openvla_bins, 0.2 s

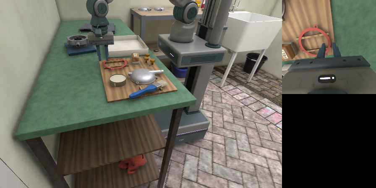R -187 -179 766, -4 79 61, -97 11 -20, 23. Base. Camera 1195, 3 -80 -60

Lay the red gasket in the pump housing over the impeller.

127 135 133 128 127 127 54 128 128 128
